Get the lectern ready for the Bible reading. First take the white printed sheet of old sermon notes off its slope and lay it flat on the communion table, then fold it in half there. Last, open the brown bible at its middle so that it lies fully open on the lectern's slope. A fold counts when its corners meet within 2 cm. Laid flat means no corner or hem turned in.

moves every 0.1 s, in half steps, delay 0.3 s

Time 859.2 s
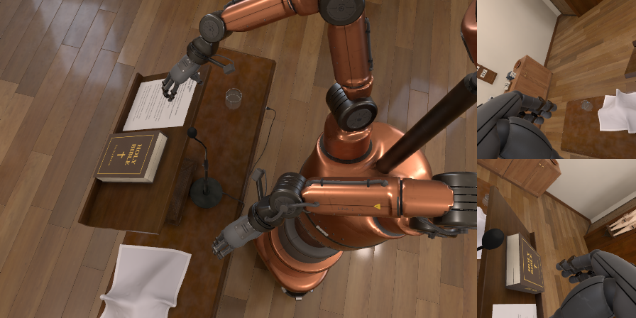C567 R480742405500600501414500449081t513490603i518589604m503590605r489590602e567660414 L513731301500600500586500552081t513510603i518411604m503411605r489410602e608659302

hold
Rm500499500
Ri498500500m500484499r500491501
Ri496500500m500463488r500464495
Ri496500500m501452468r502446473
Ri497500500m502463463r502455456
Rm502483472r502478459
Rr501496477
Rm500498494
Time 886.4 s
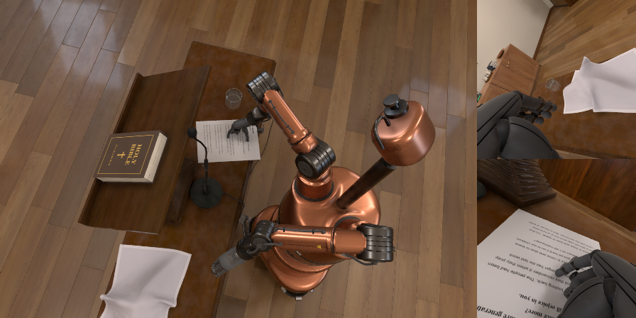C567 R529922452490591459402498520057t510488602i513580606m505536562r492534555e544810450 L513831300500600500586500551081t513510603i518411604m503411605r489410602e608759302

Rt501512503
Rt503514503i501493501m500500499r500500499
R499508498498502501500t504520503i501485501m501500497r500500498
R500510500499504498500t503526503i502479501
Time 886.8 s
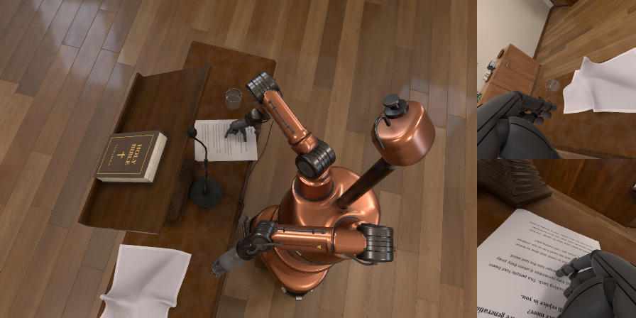C567 R527922452489591459403499523056t508490603i512582606m505536562r492534555e544810450 L513831300500600500586500552081t513510603i518411604m503411605r489410602e608759302

R504510502500508497500t501522502i501482501m500500497r500500497
R510512503500514497500t500515501i500488500m500500497
R512512506499520498500t498504500i499496500r500500498
R509512508499522498500t498499499i498501499m500500497r500500498
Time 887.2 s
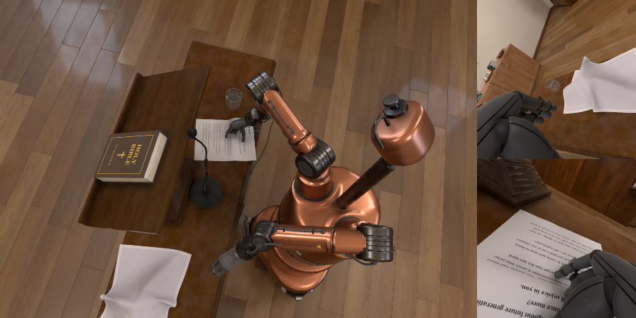C567 R526921452489591459403499524044t514499605i513576606m505536560r492534554e544809449 L513831300500600500586500552081t513510603i518411604m503411605r489410602e608759302

R505512506499522498500t497497499i498504499r500500498
R501512504500522497500t498496499i498505499r500501498
R498512501500520497500t498498499i498503499m500501500r500501499
R496512498502518499500m500500501r500501501
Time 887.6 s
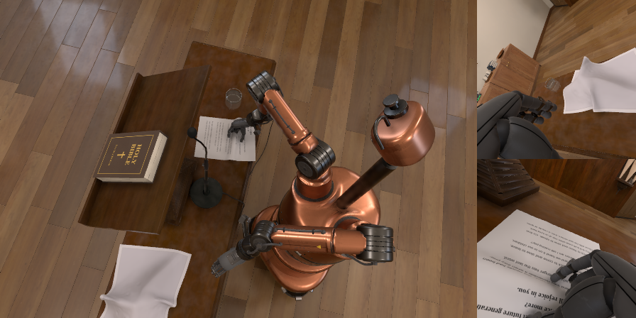C567 R528921453485590460407500536032t515508606i515569607m505536557r492534551e544809450 L513831300500600500586500552081t513510603i518411604m503411605r489410602e608759302

R496512495502516499500t499501499i498502499m500500502r500500502
R498512494499510498500t499503500i498500500m500500503r500500503
Ri498500500m500500503
R499512496500502500500t500504500r500500502
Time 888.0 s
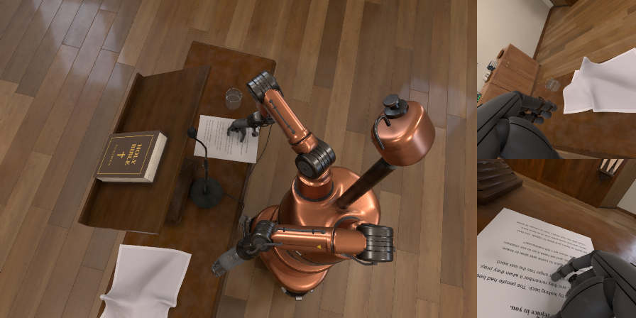C567 R527921454479591463413500548037t513504605i515570606m505537556r492535549e544808449 L513831300500600500586500551081t513510603i518411604m503411605r489410602e608759302

Rm500500502
Rr500499501
R500510497498502497500
R499506496494502492500t500500501i499504500m500500501r500500501
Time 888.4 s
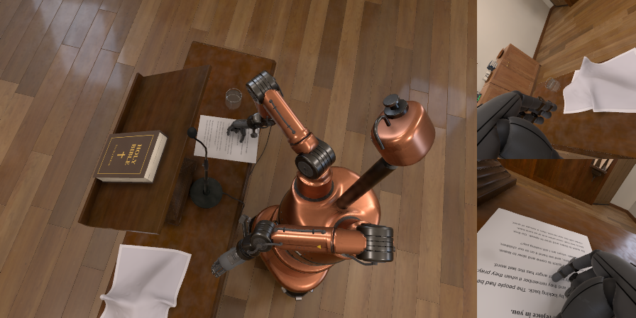C567 R527921454478591464415500552037t513504604i514570606m505537559r492534553e544808449 L513831300500600500586500552081t513510603i518411604m503411605r489410602e608759302

R498504494492502486500t500493501i499510500m500500502r500500502
R492502493492502486500t500489500i499513500
R487504492494504489500i499514500
R481506495494508492500i499514498
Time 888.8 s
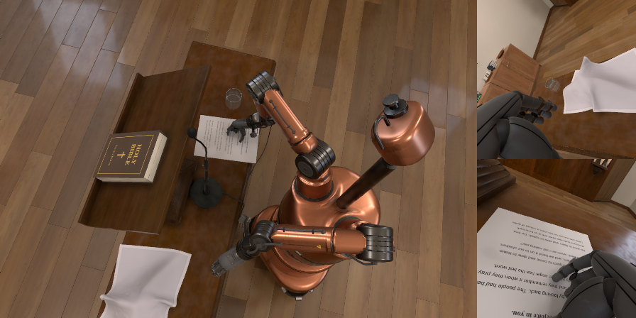C567 R526921454480590462415503553036t513505605i513570605m505537561r492534554e544807449 L513831300500600500586500552081t513510603i518411604m503411605r489410602e608759302

R480506493495508494500i499511497
R480504493496506495500
R482504493498506497500
R488504494
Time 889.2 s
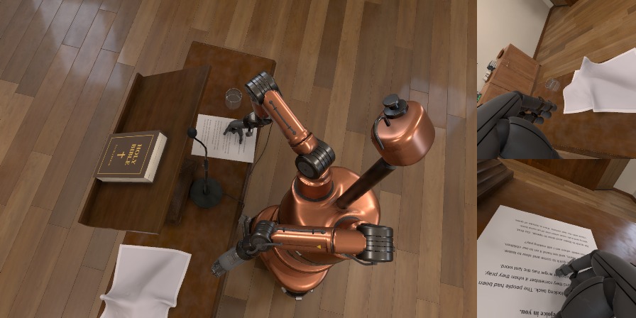C567 R524921452484590460418510556052t513496604i513584606m505537562r492534555e543805446 L513831300500600500586500552081t513510603i518411604m503411605r489410602e608759302

Ri499502499
hold
R502504499i499501499
R503498498t500502500i499499500
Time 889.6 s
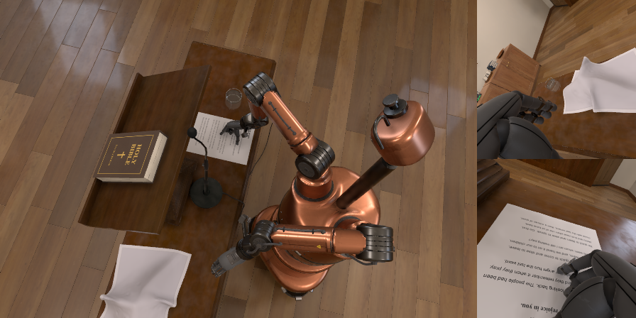C567 R521921452483590460420511558054t513495604i513586605m505537562r492534555e541804445 L513831300500600500586500551081t513510603i518411604m503411605r489410602e608759302

R508480497499494498500t500507501i500494501m500500499r500500499
R519464495500488500500t500515502i500487503m500500497r500500498
R540458493501480502500t501527500i501475502
R554462489502472503500t500498499i500507498m500499500r500500499
R560468487501468504500t500495498i500502497m500500503r500500502
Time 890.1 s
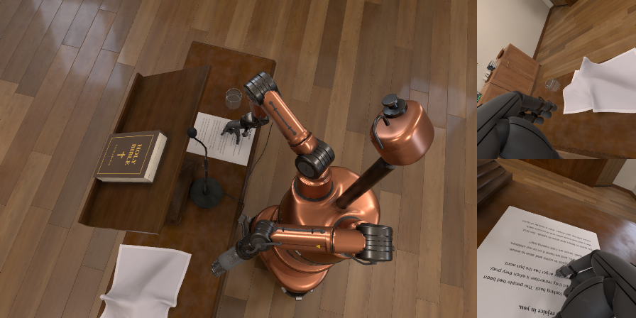C567 R522918451485590459418511556047t513499605i512580606m505537562r492534555e542802444 L513831301500600500586500552081t513510603i518411604m503411605r489410602e608759302

R562470486501470504500t500498499
R562468486501470504500t500506499i500496498
R555472486500472503500t500504500i500496500
R531484491501484502500t500503500i500494500
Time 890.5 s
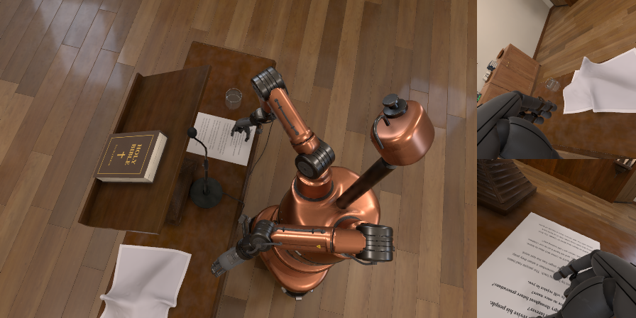C567 R533910448491590458408508538037t513506605i513575606m505536562r492534554e547796445 L513831301500600500586500552081t513510603i518411604m503411605r489410602e608759302

R509496498500496500500i500494500
Rt500503500i500496500m500500499
Rt500514498i501487499m500500498r500500498
Rt500502500i500497500m500500499r499500500
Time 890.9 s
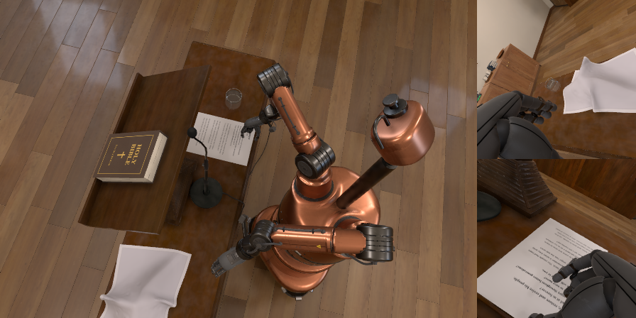C567 R543906446496591458403506524029t513511605i513569605m505537563r492534556e552792446 L513831301500600500586500552081t513510603i518411604m503411605r489410602e608759302

Rt500498500i500501500r500500501
Rm500500501r500500501 Lt508496501i500497499m500499500
Lt533475500i501490495m500490498r500496499
Lt549449488i503477486m500482496r499488495
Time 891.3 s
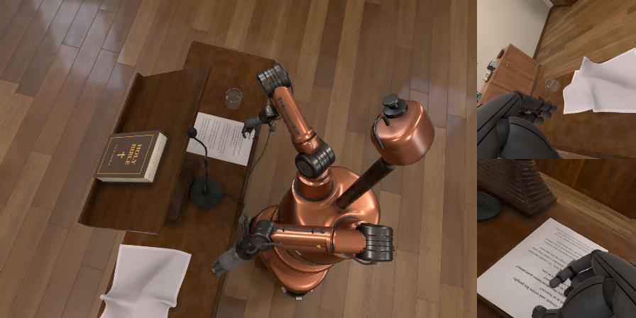C567 R543906446496590457403507524017t513519604i513561605m505537561r491534555e552792446 L513831301500600500586500551081t513510603i518411604m503411605r489410602e608759302

Lt542429471i504473480m500467485r497480490
Lt508424460r497478486
Lt486446468i502489489m500481486
Lm500492492r498491493
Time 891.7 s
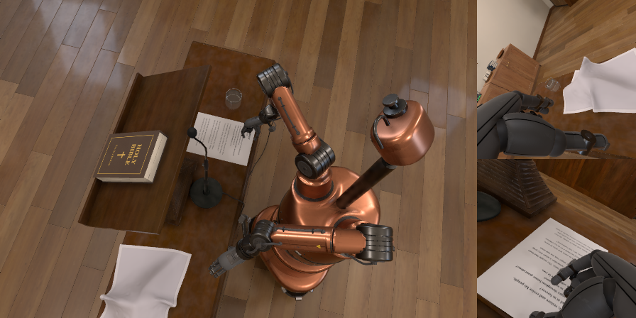C567 R543906446496590457403507524025t513513604i513565605m505537562r492534556e552792446 L513831301500600500586500552070t554480600i519398598m503397603r489403600e608759302

Li501496496m500495495r499493494
Rt500498500i500502500 Lt495497499r499494494
R502516499497498500500t500496500i500505500 Lt497498500i500498498
R503542500490498497500t500498500i500502500 Li500500499
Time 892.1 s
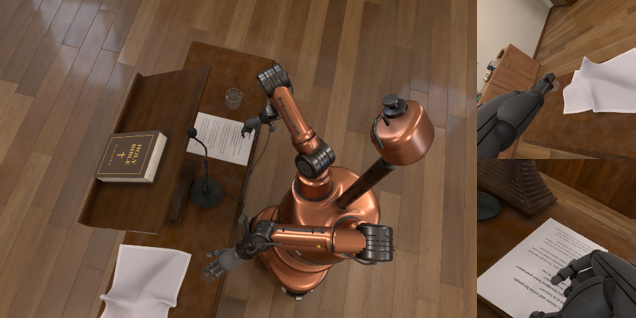C567 R543906446496590457403507524025t513513604i513565605m505537562r492534556e552792446 L513831301500600500586500552024t551415564i522384587m503373587r486383587e608759302

R503556500486500495500t500493500i500507500 Li500500499
R503558500488500497500 Lt499499499i500500499
R503544500493500498500 Li501497496
R502526499 Lt501500500
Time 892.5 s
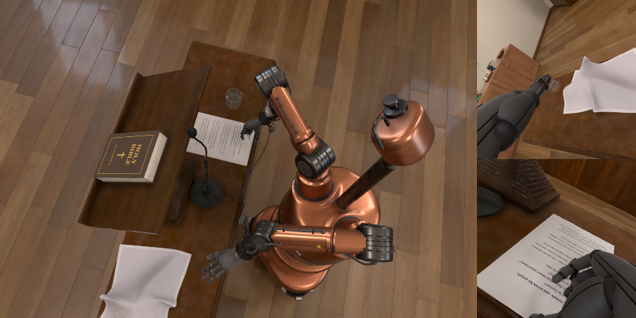C567 R543912446497588453403509523029t513511604i513568605m505537562r492534556e550797448 L513831300500600500586500552024t547413563i522382585m503371586r485378582e608759302

R502516499500500500500
R500514500 Li500497496
R501510502 Lt498499500
Ri499501500
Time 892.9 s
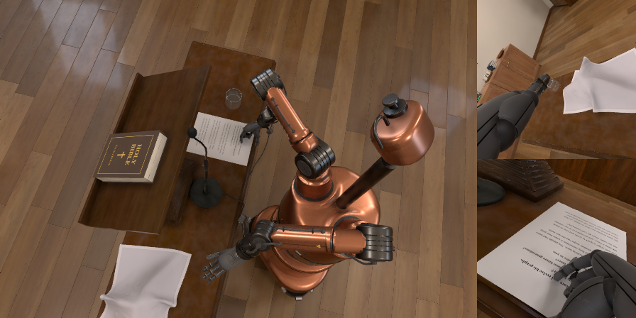C567 R543920446499586449403512522037t513505604i513574605m505537562r492534556e548807452 L513831301500600500586500551023t547413562i522383585m503371586r485378581e608759302

Lt499500500
Ri498501500
Lt501500500
R508508497501500502500i497502500 L508516517500510503500
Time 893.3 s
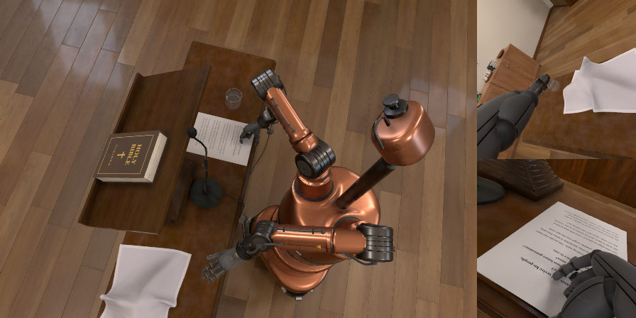C567 R543921446498586449403510522037t513505604i514573605m505537562r492534556e548809453 L513831300500600500586500552023t546413563i522382585m503371586r485378581e608759302

R518512494504500512500 L519540538498526507500
R525514493505500519500i497501500 L527554552498534507500
R531516494504500522500t500501500 L528556557499536508500
R531516494507500525500t500505500i499492501 L527556552499536508500
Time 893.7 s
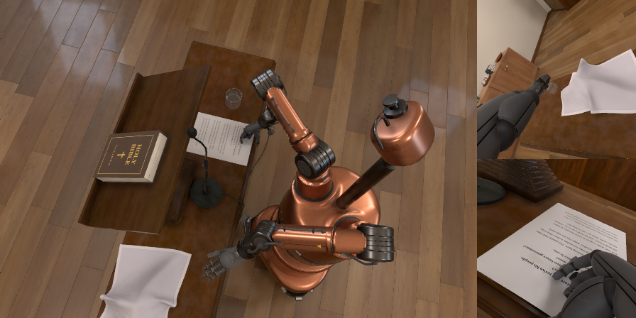C567 R544921446495587450403507522038t513505604i514574605m505537562r492534556e549810453 L514834303499600499588502547024t547413563i522382585m503371586r485378581e608759302

R528516494506500528500t500513500i500483501m500500498r500500498 L528556554499536508500
R521514494505500524500t501522498i501472499m500500497 L526550548498532507500
R515512496505500519500t502532492i503461493r500500497 L523542537498526504500
R512514496505500516500t503528491i503462491m500500497 L520538530500522503500
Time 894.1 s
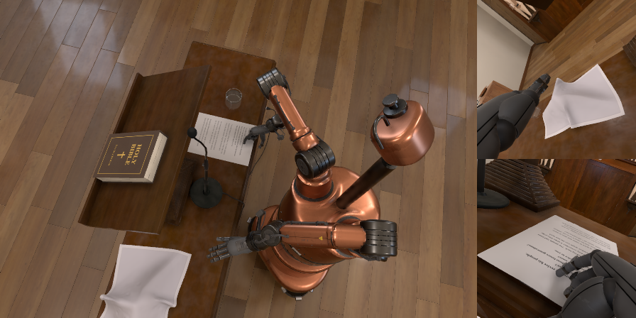C567 R549923445477586454403486522038t513507604i513580605m505537562r492534556e555818460 L520846314492600499597508521024t547413562i522382585m503371586r485378581e610758304

R512516496505500516500t499486501i499499499m500500503r500500502 L519540531498524504500
R509520496506500521500t499479502i498506500 L520546543498530507500
R508520497505500524500t498477503i497507501 L523554553498534507500
R503518498504500522500t499491501i497505501 L527558555499536508500
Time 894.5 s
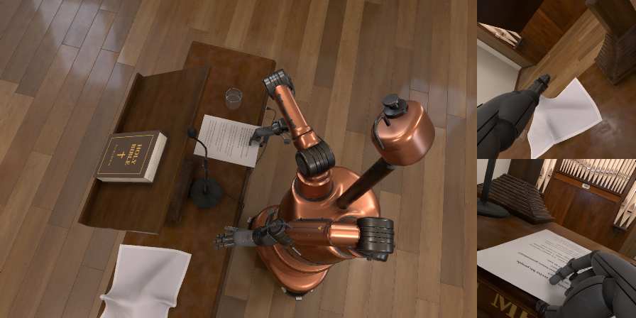C567 R551924444462582457407468521008t514528602i515561605m505537559r492534553e562826464 L525855322488599500599512501024t547413562i522382585m503371586r485378581e608758306

R500512500505500516500t500501500i497500501 L526556553499538508500e446548443
R499508498503500508500t500504500i496498500 L526558553499538508500e441560439
Ri496496500 L525558556499538508500e438572444
Rt500502500i497495500 L523562560499538508500e432590444
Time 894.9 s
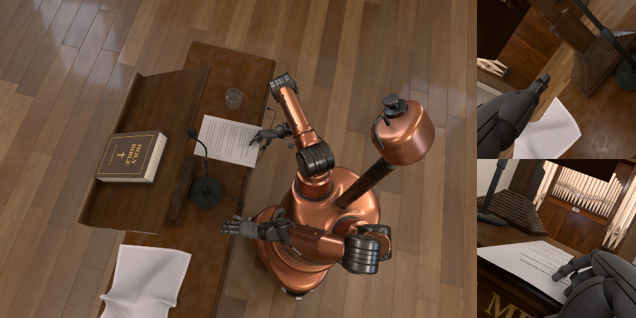C567 R553926444448575460415451519033t512508605i514571605m505537563r492534555e568836467 L530867334483598502595517476024t547413562i522382585m503371586r485378581e600765295

Ri499494500 L517566565498536507500e427614440
Ri499493500 L509568574499536506500e428638445
Ri500492500 L501568580500534507500e434646462
Ri500491500 L490566583499530506500e441638492
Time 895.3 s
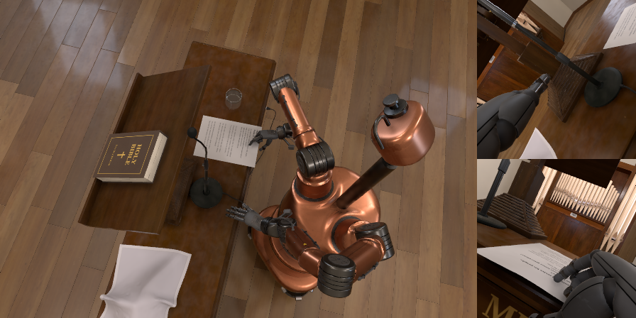C567 R552926444446574461416449519030t512511605i511572605m505537563r492534555e569838467 L535880346477597506584522450024t547413562i522382585m503371586r485378581e586780283

R500506503i500490500 L481564585500526503500e449616519
Ri500490499 L473560586501522502500e454592542
Ri500489499 L465556587501518502500e460580556
L461554585501514502500e468586554
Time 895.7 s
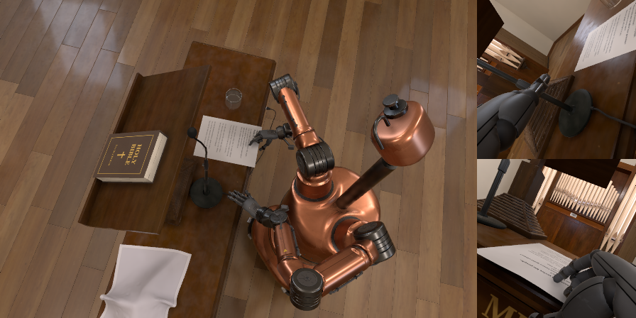C567 R552926444446574461416449519029t513512605i512571606m505537563r492534555e569838467 L534894364476596511569525432024t547413562i522382585m503371586r485378581e572810276

Ri500489499e496502498 L459554584501514502500e475592557
Ri500488499e506500501 L459552584500514500500e480580566
L457550586500512500500
Ri501489499 L459552584501510502500
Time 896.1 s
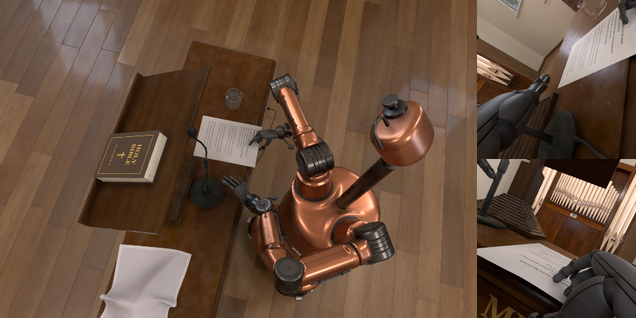C567 R552926444446574461416448519029t513512605i512570605m505537563r492534555e569838467 L527907382477596514560525424024t547413562i522382585m503371586r485378581e563829287

Ri500487499 L460544576501508502500
L464536565501506502500
Ri500487499 L465528557
Ri500486499 L466524554
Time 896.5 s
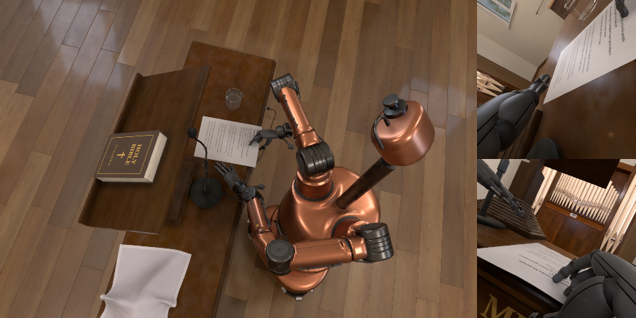C567 R552926444446574461416449519028t513512605i513569605m505537563r492534555e570838468 L518918400478596516553525419024t547413562i522382585m503371586r485378581e559843304

L466524554500500500500
L468524554
Ri501485498 L472520546
R502508499 L484510525
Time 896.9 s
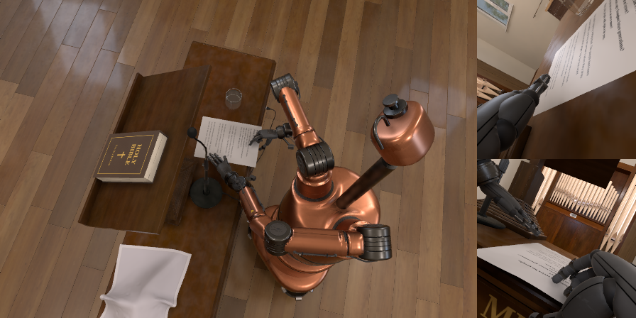C567 R552926444446574461416448519028t513512605i512569605m505537563r492534555e570837468 L510925413478596516551526418024t547413562i522382585m503371586r485378581e559847321

hold
Ri500485498 L500498500
Ri500485498
hold
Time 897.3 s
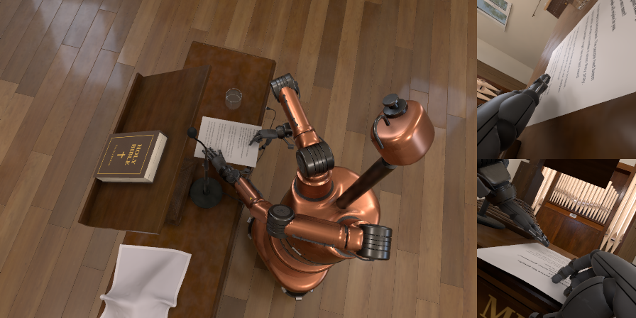C567 R552926444445574461416448519028t513512605i513568605m505537563r492534555e570837468 L506929420478596516551525418024t547413562i522382585m503371586r485378581e562849337

Rt500503500i500490499
R496498501501494502500t501507499i501490499m500500499 L499504498
R489488506502486506500t501507499i501491499m500500498r500500498 L498510497
R489482506500486507500t500507499i500492499m500500497 L497512492500498500500
R496484501499494506500t500507499i500495499r500500498 L497512492
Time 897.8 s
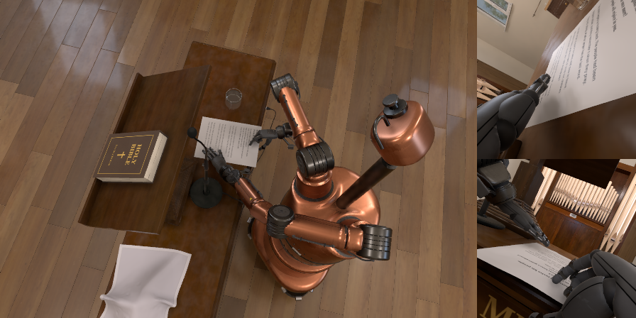C567 R552926444445574461416448519027t513512605i513568605m505537563r492534555e570837468 L506928420478596516551525418024t547413562i522382585m503371586r485378581e562849337

R500486500i500497500m500500498r500500498 L497512492500496500500
R500486500501500502500t500506499i500497500 L497512492
R500486500i500498500 L497512492500498500500
R502488499t500506500i500497500 L498514494500498500500i500498497
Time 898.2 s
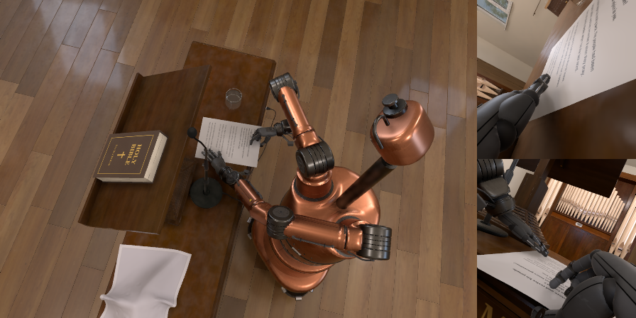C567 R550923445445572457418444512016t513519604i513558604m505537560r492534554e569836467 L505931419478596516552525418024t547413562i522382585m503371586r485378581e562851336

R503490500 L499510496
R503492500t499505500i500498500 L499508496i500502502
Rt499505499i500497500 Li500501500m500502502
Rt500506499i501495499 Li499503502
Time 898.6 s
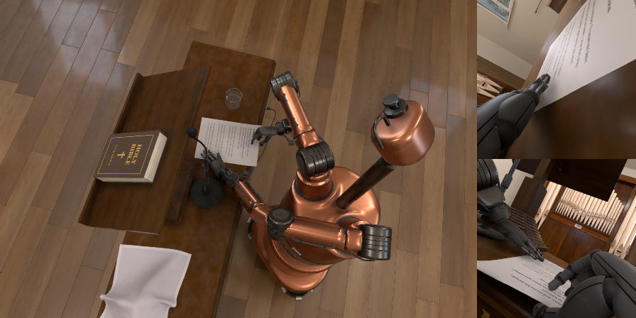C567 R551920445445572458418444512011t514522603i513555604m505537559r492534552e569834467 L504933418477596516553526419026t547413562i523379581m503370585r485378581e563854335

Rt500499501i500502501m500500504r500500503 Li499501500
Rt500504499i500496499m500500503 Li499503502m500503503
Rt502518493i503483493m500500501r500500501 Li499501499
R500498500t500501500i500499500m500500501r500500501 Li499503502
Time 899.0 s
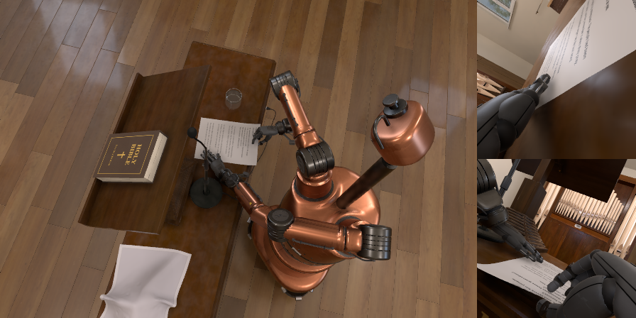C567 R551919445445572458418444512004t513528603i513552604m505537559r492534552e569833467 L504933418477596517553527420026t547413562i523379580m504370584r485378581e563855335

Rt501509497i500493497m500500499r500500499 Li499501499
Rt499493502i497508502m500500501r500500501 Li498503500
Rt500501500i499500500m500500499r500500499 Li499500497m500503504
Rt501506498i501494498m500500497r500500498 Li499500497
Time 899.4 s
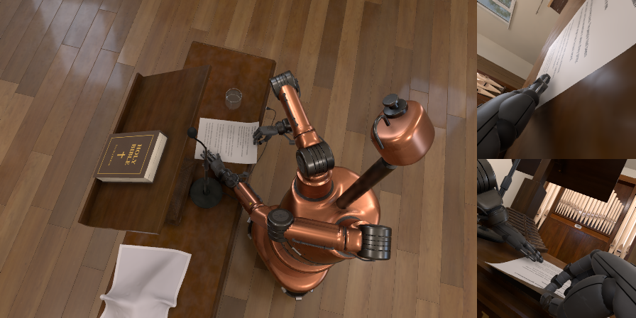C567 R551919445445572458418444512000t514535602i516546603m505537561r492534554e569833467 L504933418477596517553527420026t547413562i523379581m504370584r485378581e563855335

Rt501510497i501490497m500500497
Rt501507498i501494498m500500497r500500498 Li500498498m500505505
Rt500505499i500496499m500500497r500500498 Li501498499
Rt500502500i500498500r500500498 Li500502504m500506506
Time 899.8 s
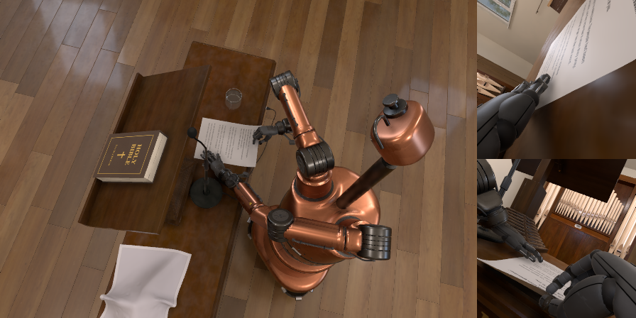C567 R551919445445572458418444512000t513534602i514547603m505537561r492534554e569832467 L504933417477596517553527420026t547413562i522379578m504369583r485378581e563855335

Rt500501500i500500501m500500497r500500498 Lm500505506
Rt500499500i500501500r500501498 Li500502503
Rt500499501i500501501m500500499 Li500502503m500505506
Rt500498501i500502501m500500501r500501500 Li500502503m500506507
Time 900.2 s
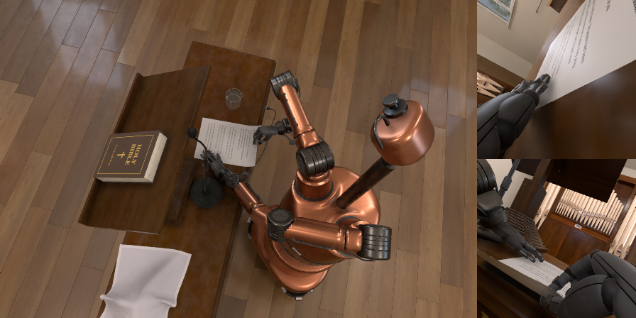C567 R551919445445572458418444512000t513535603i514547604m505537557r492534551e569832467 L504934418477596516553526420027t547413562i523377577m504369583r485378581e563855335

Rm500500503r500500502 Li500502504m500507507
Rt500493501i499504501m500501505r500499505 Lm500507507
Lm500507507
Rr500499504 Li500503503
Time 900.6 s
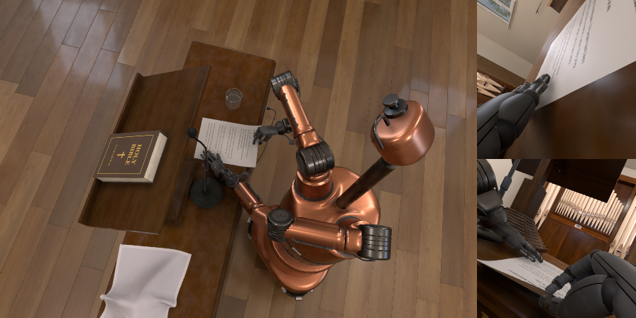C567 R551919445445572458418444512000t513533604i514548605m506537555r492535549e569832467 L504933418477596517553527420026t547413562i522378579m504370584r485378581e563855335

Rm500500502 Li500504504m500507508
hold
Li500502503
Rm500499501
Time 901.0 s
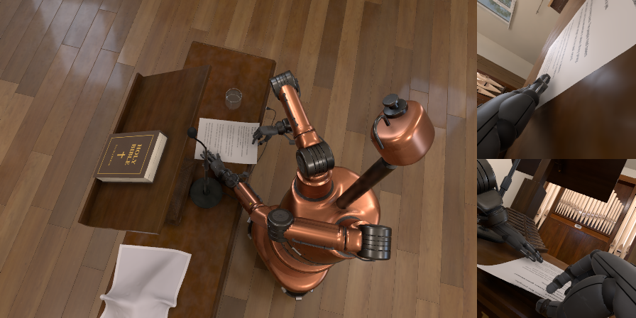C567 R551919445445572458418444512005t513527605i513552606m506538560r492534554e569832467 L504933418477596517553527420025t547413562i523379581m504371585r485378581e563855334

Li500502502
Li500504504
Lm500506506
Li500502501
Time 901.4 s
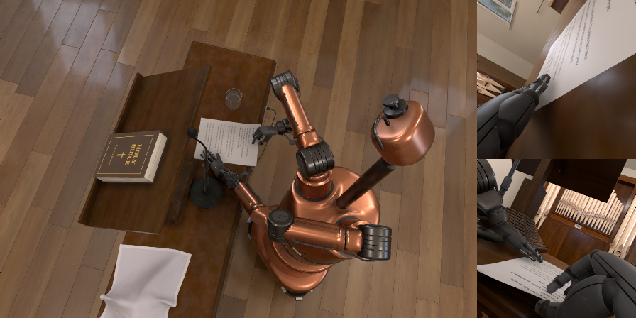C567 R551919445445572458418444512005t513527605i513552606m506537561r492533555e569832467 L504933418477596517553527420025t547413562i523379581m504371586r485378581e563855334

Li500502501
hold
Li500501502m499506506
Li500500501
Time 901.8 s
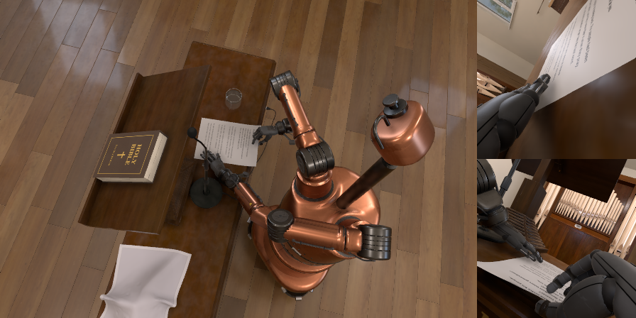C567 R551919445445572458418444512005t513526605i513552606m506536562r492533555e569832467 L504933418477596517553527420025t547413562i522380582m504371586r485378581e563855334

Rt500502499i501497499 Li500501502
Rt500503499i501496499m500500499r500500499 Li500502502
R500498500t500501500i500498500m499500500r500501500
Rt500502500i500498500m500500499r500500499
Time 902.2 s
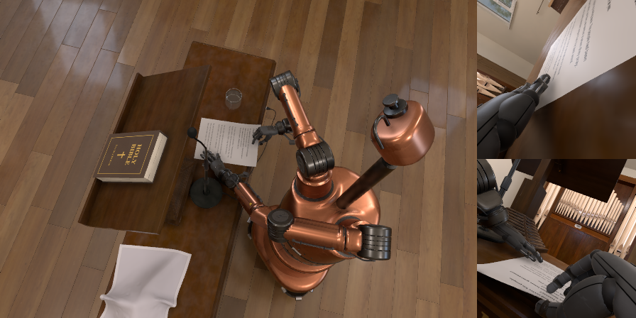C567 R551919445445572458418444512005t513526605i513552606m506536562r492533555e569832467 L504933418477596517553527420025t547413562i522379581m504371585r485378581e563855334

R502498499m500500499r500500499
Rt500501500i500499500m500500501r500500501 Li500502503m500507507
Rt500501500i500498500m500500501r500500501
Ri500500501
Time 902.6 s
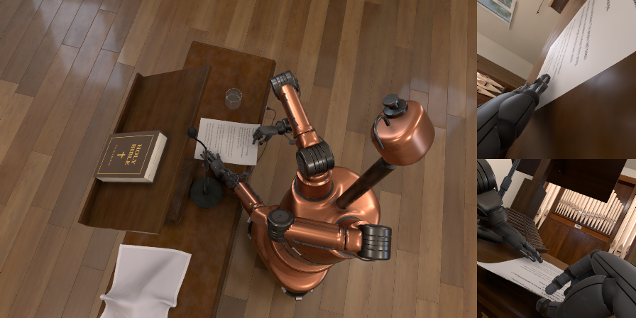C567 R551919445445572458418444512002t513528604i513549605m505536562r492534555e569832467 L504933418477596517553527420025t547413562i522379581m504371585r485378581e563855334

Rt500502499i500498499 Li500501502
Rt499501500i500499500
R500498500t500501500i501496499r500500499 Li500502502
Rt499499501i500499501r501500500
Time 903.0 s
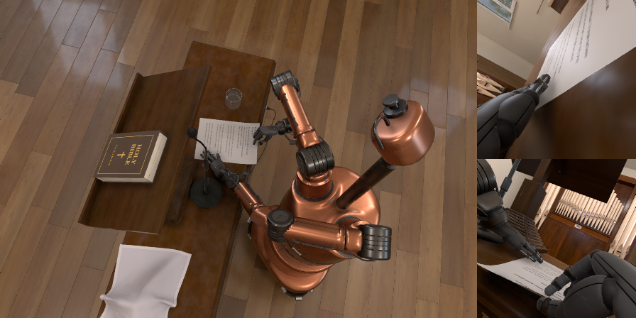C567 R551918445445572458418444512000t513530604i513548606m505536562r492534555e569832467 L504933418477596517553527420025t547413562i522379582m504371586r485378581e563855334

Rt500503501i501496500r500500501 Lm500506507
Ri500496500
Rt500505500i501494499r499500500
R500500500t500506500i501494498 Li501501500
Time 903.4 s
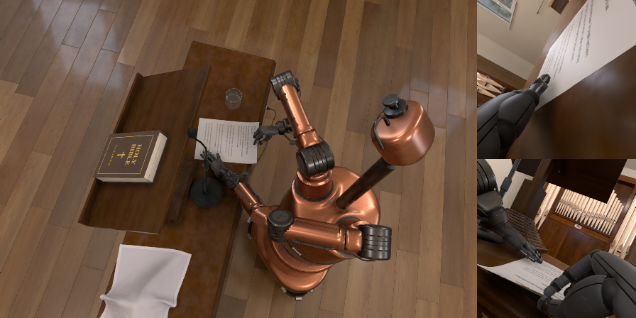C567 R552918445445572458418444512000t513530604i514545606m505536562r492534555e569832467 L504933418477596517553527420024t547413562i522380582m503372586r485378581e563855334

Rt500507499 Li501501500m500506506
Rt500508499 Li501501499
Rt500507498i500496499 Li500501499
Rm500500499r500500498 Li500501499m500505505
